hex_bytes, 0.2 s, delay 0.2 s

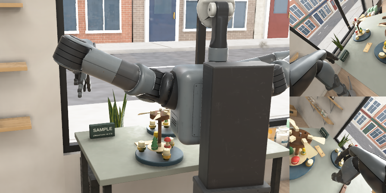R 227 432 1656, -2 100 2, -67 -3 74, 16, tips 16 24 123, 26 69 125, 6 44 75, -13 40 66. L -261 358 1532, 1 100 0, -10 0 -100, 96, tips 17 10 123, 29 -103 124, 6 -103 124, -13 -40 66. Base. Camera 670, 0 24 97, 100 -1 0

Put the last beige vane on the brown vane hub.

58476D8E88088179A2D5B800800800800800800800800800800800800800800800800800800000800800800800800800800800800800800800800800800
